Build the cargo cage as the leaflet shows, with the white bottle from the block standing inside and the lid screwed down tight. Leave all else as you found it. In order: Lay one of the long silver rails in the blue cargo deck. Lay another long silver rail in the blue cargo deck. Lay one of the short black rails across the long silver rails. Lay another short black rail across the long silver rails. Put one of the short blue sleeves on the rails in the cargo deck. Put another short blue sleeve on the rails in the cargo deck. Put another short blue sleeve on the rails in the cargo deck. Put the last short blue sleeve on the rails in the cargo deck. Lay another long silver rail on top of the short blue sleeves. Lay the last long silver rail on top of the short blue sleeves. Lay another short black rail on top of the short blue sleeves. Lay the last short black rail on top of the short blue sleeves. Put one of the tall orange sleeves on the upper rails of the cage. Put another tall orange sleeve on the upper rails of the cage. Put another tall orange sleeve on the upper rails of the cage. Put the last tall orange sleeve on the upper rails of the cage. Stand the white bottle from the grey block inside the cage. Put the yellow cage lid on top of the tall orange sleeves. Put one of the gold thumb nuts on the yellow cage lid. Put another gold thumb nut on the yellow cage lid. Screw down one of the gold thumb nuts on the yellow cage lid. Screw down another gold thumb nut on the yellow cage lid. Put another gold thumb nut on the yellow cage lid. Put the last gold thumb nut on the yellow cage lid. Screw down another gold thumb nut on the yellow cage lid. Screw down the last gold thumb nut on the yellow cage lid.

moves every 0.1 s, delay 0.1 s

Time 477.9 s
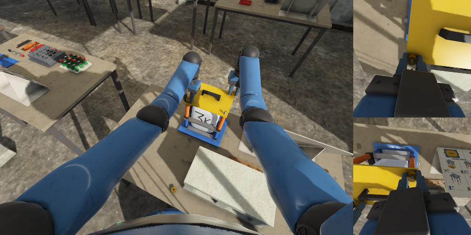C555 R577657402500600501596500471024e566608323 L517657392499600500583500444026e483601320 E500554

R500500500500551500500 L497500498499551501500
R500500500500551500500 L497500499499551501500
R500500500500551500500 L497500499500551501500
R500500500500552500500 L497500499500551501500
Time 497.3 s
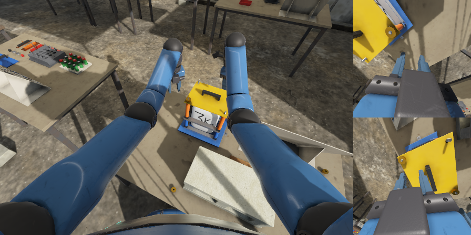C555 R563641400515599505436514424036e556610323 L495647400500600501404500473036e473602323 E500554

R453504484512507501500 L449500512501491501500
R455508477511506504500 L448499510501491501500
R458509472510505505500 L447499508500490500500
R462510468509503504500 L446499507500490500500
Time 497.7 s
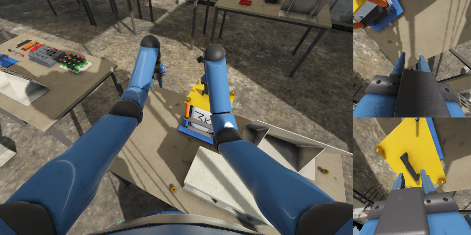C555 R542642392515596522429526435045e545623313 L472647405500600501409500459036e461602326 E500554

R466511465508502503500 L446499505500490500500
R471513461507502500500 L446500502500491500500
R477514458506502497500 L446500501500491501500
R481517457504501496500 L447500499500490501500
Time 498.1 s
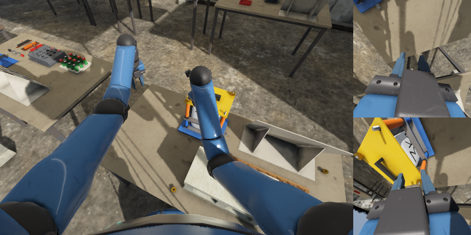C555 R528647376514593533426532441045e540637296 L448647407500600501416500446036e449602327 E500554

R483523457500500496500 L447499496500490500500
R484528459497499498500 L449500495500491500500
R483531461495498500500 L453500494500492500500
R483533462493497502500 L461499494500493500500
